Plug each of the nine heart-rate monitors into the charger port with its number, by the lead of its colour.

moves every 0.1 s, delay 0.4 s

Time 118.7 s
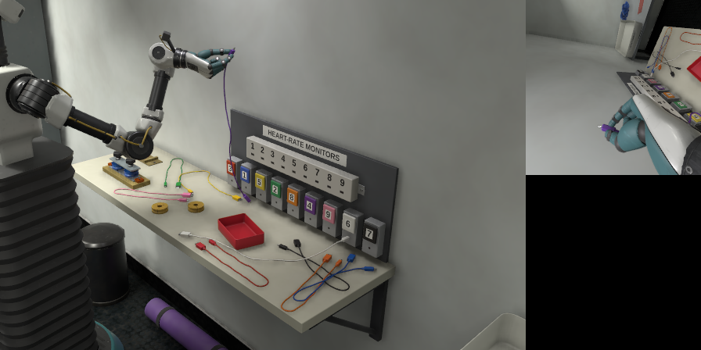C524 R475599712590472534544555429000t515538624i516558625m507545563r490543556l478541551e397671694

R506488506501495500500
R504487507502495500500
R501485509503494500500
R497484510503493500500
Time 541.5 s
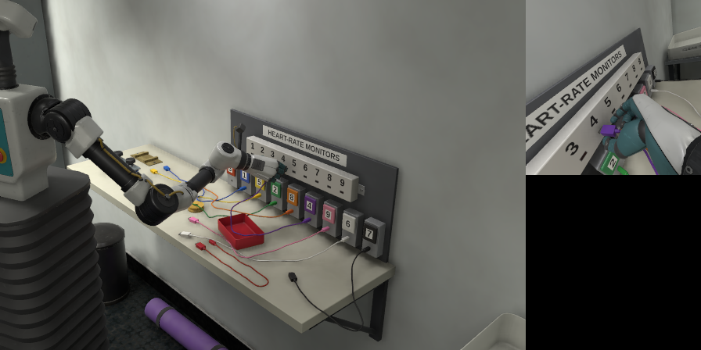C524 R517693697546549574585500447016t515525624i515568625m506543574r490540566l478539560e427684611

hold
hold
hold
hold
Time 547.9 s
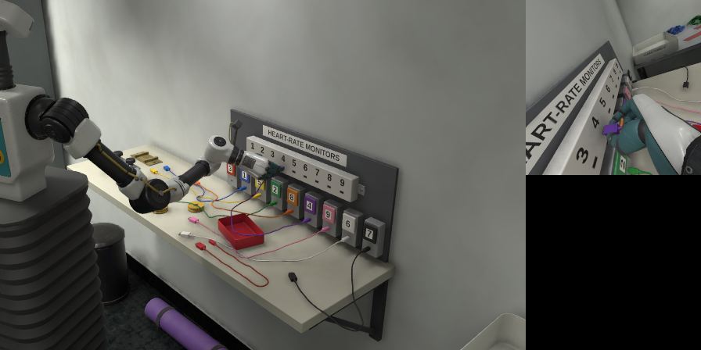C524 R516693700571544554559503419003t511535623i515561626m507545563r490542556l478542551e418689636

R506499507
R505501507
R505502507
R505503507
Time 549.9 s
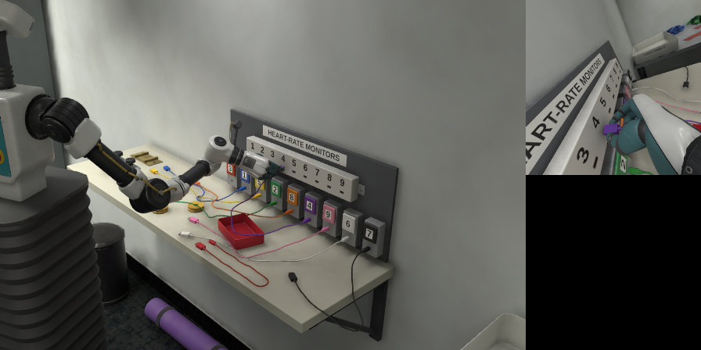C524 R516693700571544554559504419004t511535623i515561626m507545563r490543556l478542551e418689636

R505500506
R505502506
R505503506
R506502506
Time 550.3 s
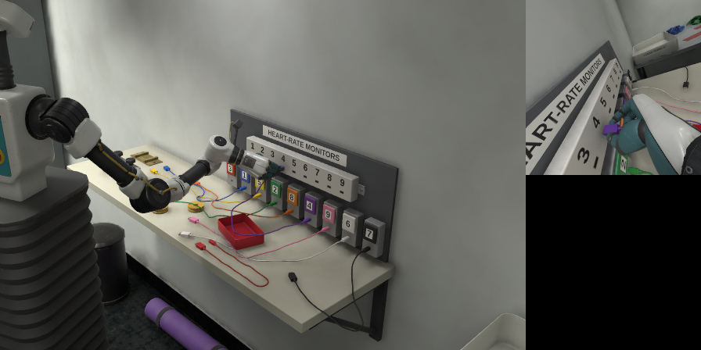C524 R516693700571545554559503419003t511535623i515561626m507545563r490543556l478542551e418689636

R507499506
R507497505
R507496505
R507498504
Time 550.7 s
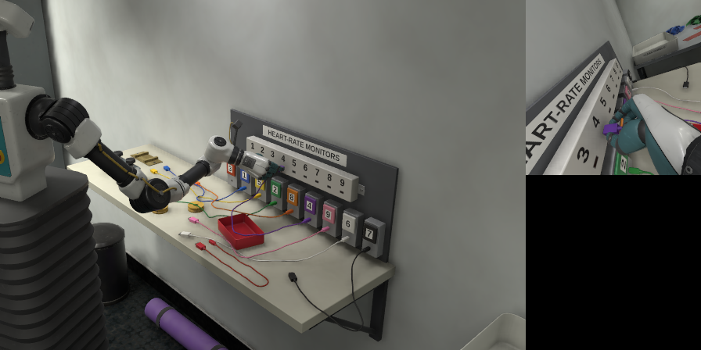C524 R516693700572544554559503419004t511535623i515562626m507545563r490543556l478542551e418689636

R507500504
R507502504
R507503504
R507502505
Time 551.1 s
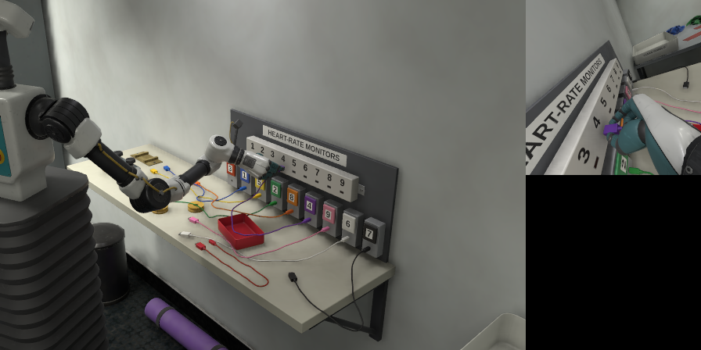C524 R517693700571545554559504419004t511535623i515561626m507545563r490543556l478542550e418689636

R506500506
hold
hold
R504500502499496499500
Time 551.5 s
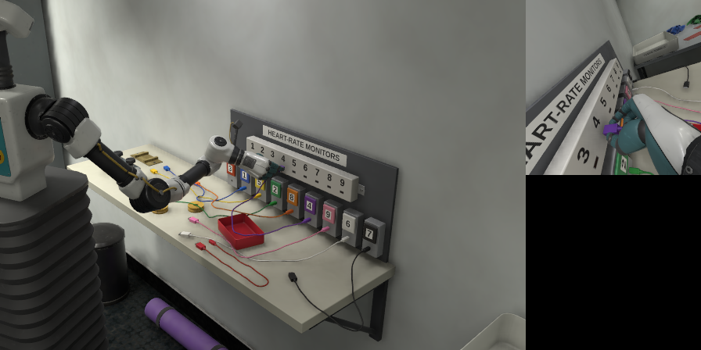C524 R517693700572544554559503419004t511534623i515561626m507545563r490543556l478542550e419689636

R502500499498493498500
R501500497498492498500
R499500497498494498500
R498499497499496499500
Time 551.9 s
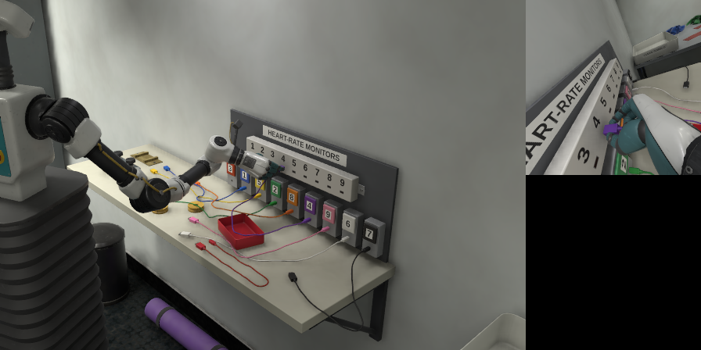C524 R516693700571544554559503419004t511535623i515561626m507545563r490543556l478542550e418689636

R497499498
hold
hold
R499499499t504529488i506470486
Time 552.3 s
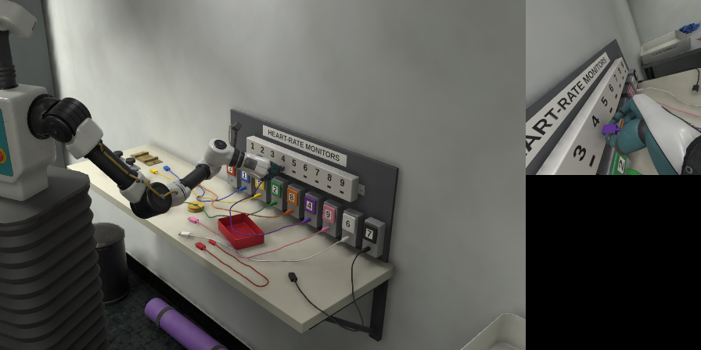C524 R516694700567544559566500425005t514533624i515560626m507545563r490543556l478542550e419690629

R499498500t501514496i502486495
R499497499498500502500t500499500i500501500
R499495499496500504500t500498500i500503500
R499493499495500505500t500496500i499504500
R498492499495500505500t501493499i500508499m500500502r500499502l500499501
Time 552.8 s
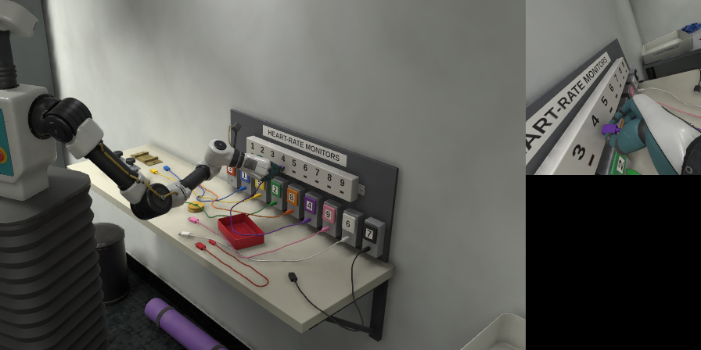C524 R516694700567544560567500426005t514533624i515560626m507545563r490543556l478542550e419690628

R498493499495500505500t501493500m500499507r500500504l501498505
R498493499495500505500t501496500i500504500m500499505r500499504l500498504
R498493499495500506500m500500506r500498506l501498506
R497493499495500506500t500501500i500499500m500500505r500498505
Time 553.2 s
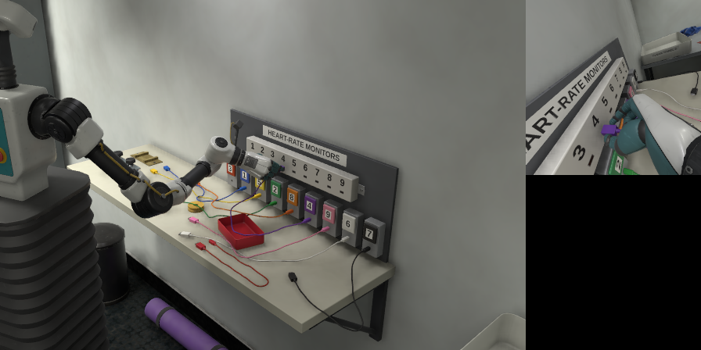C524 R516693699565549558567500426009t514530624i515563626m507545563r490543556l478542550e420689629

R498494499495500505500m500500505r500499504l501500504
R498494499495500505500l500500502
R498493498494500506500r500500502
R496490496494500506500
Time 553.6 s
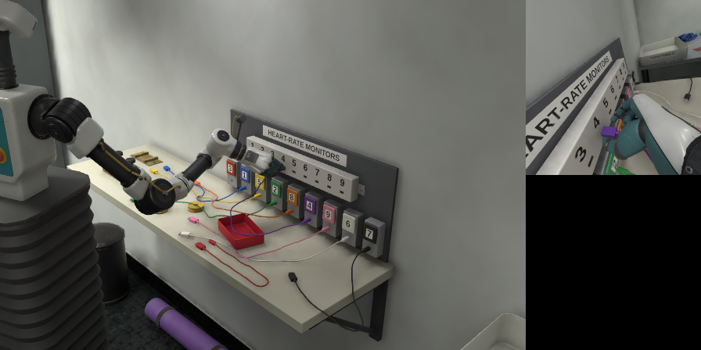C524 R516691699560558554567500426019t515524624i515570626m507544569r490541561l478540555e422688632

R494487493493500507500
R492484490493500508500
R492482488492500509500
R492482487492500509500
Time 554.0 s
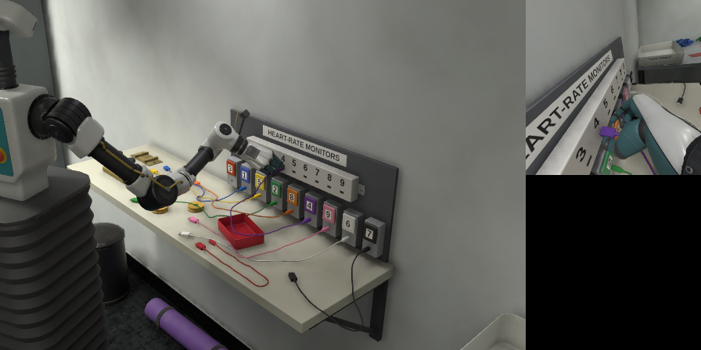C524 R515690698555567550567500426017t515524624i515569625m507544574r490540565l479539559e423686635

R492483488492500508500
R493486490493500507500
R495491494
hold
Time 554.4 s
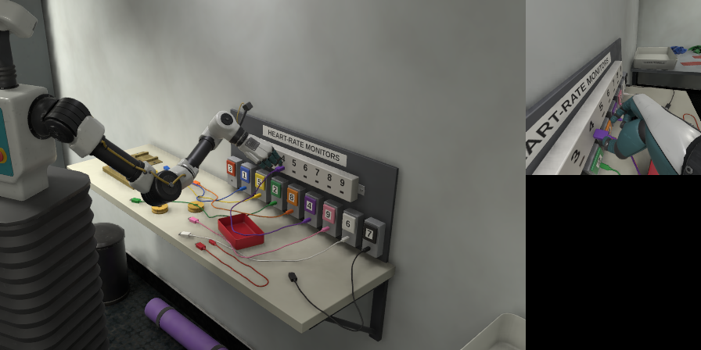C524 R513685695548577543567500426017t515524624i515569625m507544574r490540566l478539559e426682636

hold
R499498500
hold
R495496497499500500500t500499500i500501500
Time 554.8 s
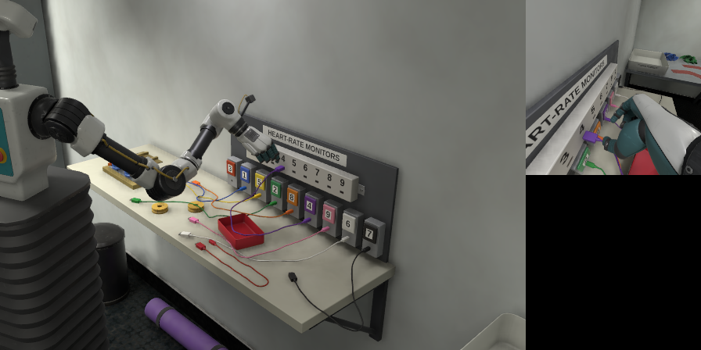C524 R510681690540584536567500426017t515524624i515569625m507544574r490540566l478539559e429679637

R490494492498501499500
R484496488496501498500
R481503486494501499500
R482509487494501501500
R486510489495501502500
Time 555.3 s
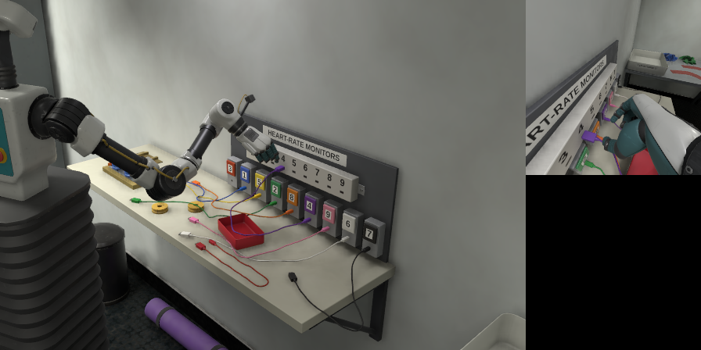C524 R509680690540585535567499426018t515524624i515570625m507544574r490540566l478539559e429679637

R490507493
R495502497498501501500
hold
R499498500500500500500
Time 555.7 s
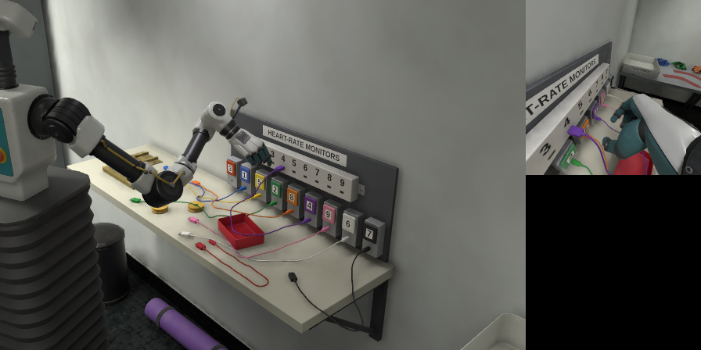C524 R503682685541587528566494425018t515524624i515570625m507544574r490540566l478539559e427682633

hold
hold
B500500499
B501495492
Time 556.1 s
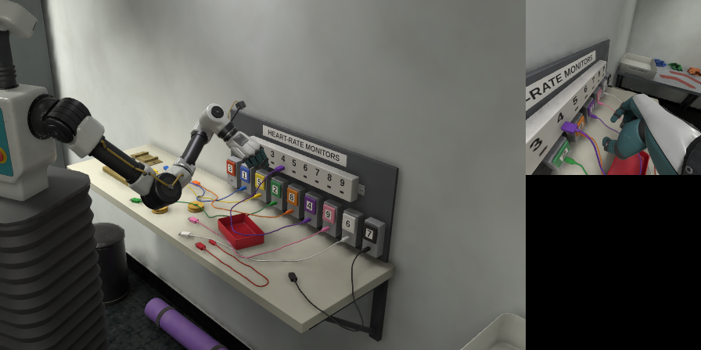C524 R501684683540588526565493425018t515524624i515570625m507544574r490540566l478539559e426683632

B504488478
B506478461
B508470446
B509463435
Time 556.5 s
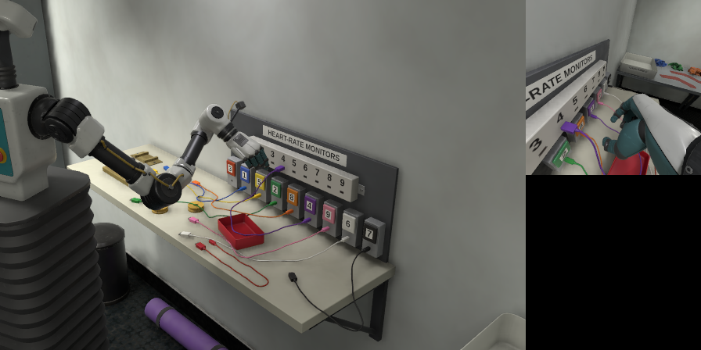C524 R502684683540588526565493425019t515524624i515570625m507544574r490540566l478539559e427683631

B510460429
B510458425
B510460427
B509463432
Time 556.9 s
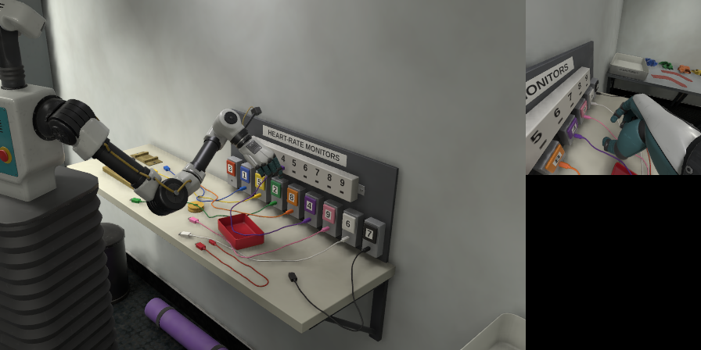C524 R516684660543588521556493417019t515523624i515570625m507544574r490540566l478539559e434683620

B508469442
B506476455
B504484471
B502492486
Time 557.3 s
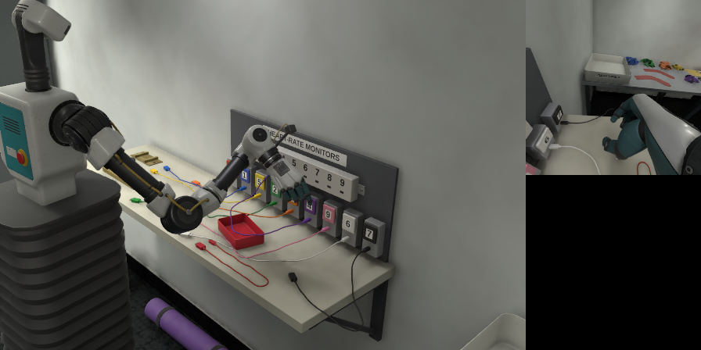C524 R535685617546588512537493408019t515523624i515570625m507544574r490540566l478539559e446683595

hold
hold
hold
hold
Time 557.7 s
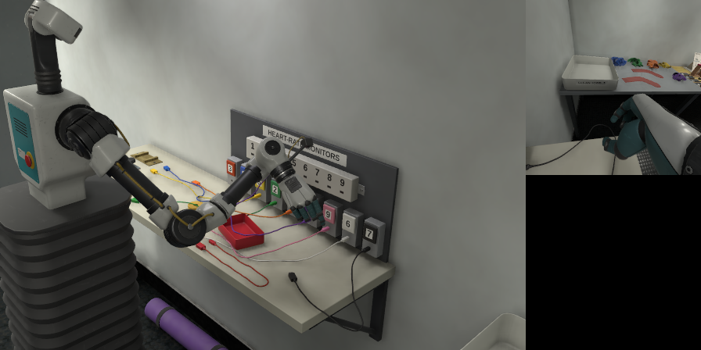C524 R541684591547588507527493404019t515523624i515570625m507544574r490540566l478539559e450684578

hold
R500499499
hold
hold
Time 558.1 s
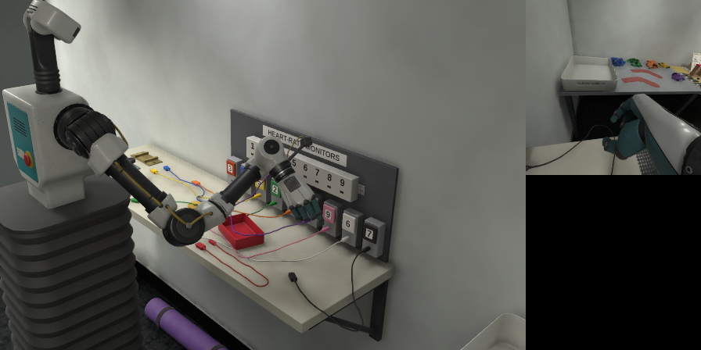C524 R540684592547588506526493404019t515523624i515570625m507544574r490540566l478539559e450684577

R499500502499495502500
R500503502498491504500
R502505502497486507500
R502506502496484508500
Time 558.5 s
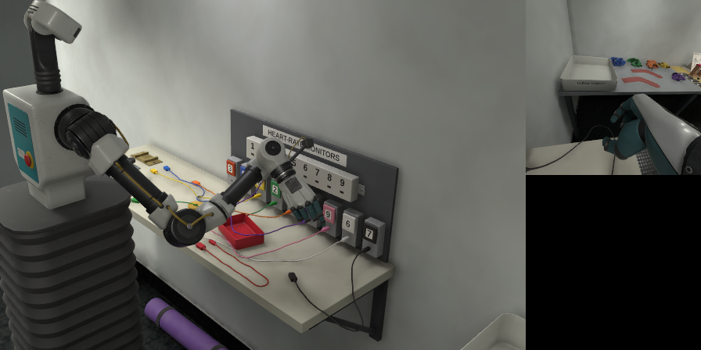C524 R541684591547588506526493404019t515523624i515570625m507544574r490540566l478539559e451683577

R503506502496483509500
R502506503497482509500
R503505504497482509500
R502505504497482508500
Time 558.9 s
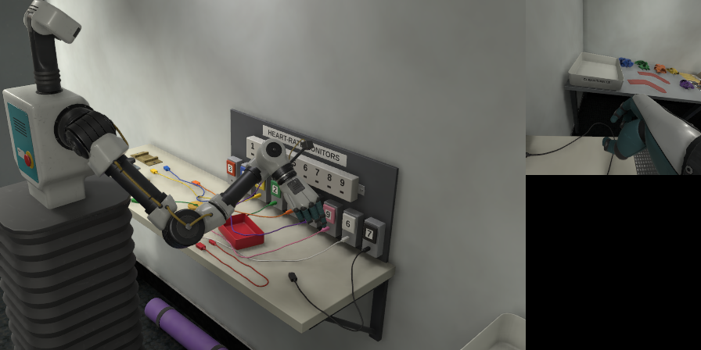C524 R541686592540591510540492409019t515523624i515570625m507544574r490540566l478539559e450683575

R502505503498482508500
R502505503498481508500
R502506503499481507500
R503507503499481507500
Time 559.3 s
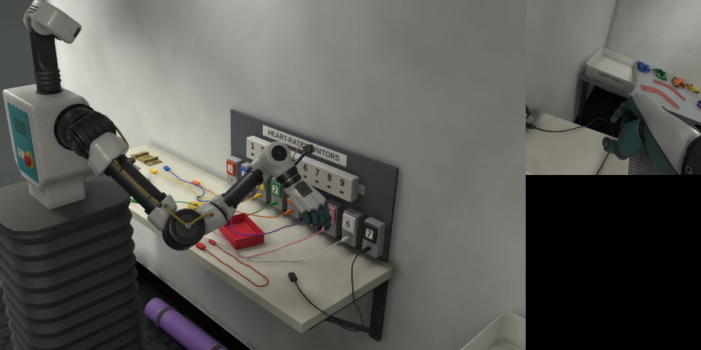C524 R542689593527595513559494420019t515523624i515570625m507544574r490540566l478539559e451680570

R503507504500481506500
R503506504501481506500
R502507504502481505500
R502508504502480504500
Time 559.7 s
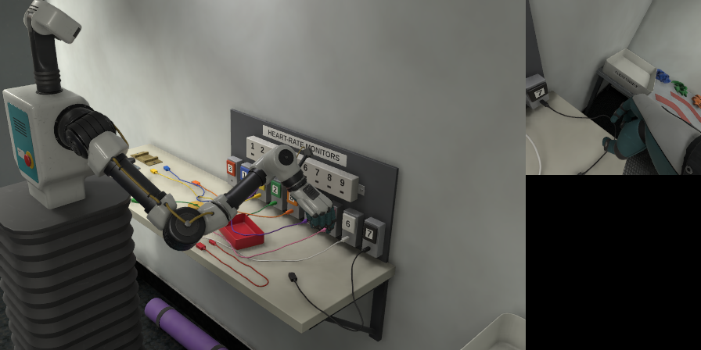C524 R543693595511598516580501440019t515523624i515570625m507544574r490540566l478539559e452677565

R502510504503480504500
R502511504504481503500
R503511504506481502500
R502513505507481502500
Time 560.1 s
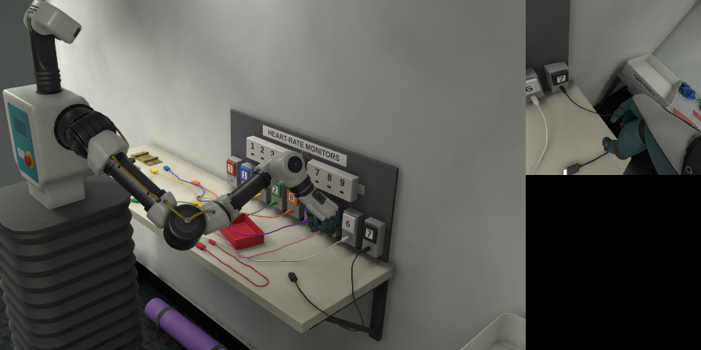C524 R544697596498598518593509464019t515523624i515570625m507544574r490540566l478539559e453673560

R502514505509482500500
R502517506510483499500
R502520506512485497500
R501523507514486496500
